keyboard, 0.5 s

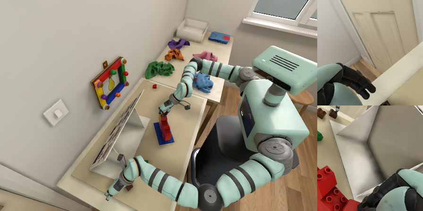R 74 723 538, -1 100 0, -96 -1 -27, 0, tips 12 37 103, 18 41 105, 4 36 103. L -164 805 171, -29 94 19, 53 0 85, 41, tips 13 -12 104, 18 -66 105, 3 -66 105. Base. Camera 868, 5 76 65, 100 -6 0

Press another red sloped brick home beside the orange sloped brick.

R> a1 r15 index 0 1 1 L> a1 f1
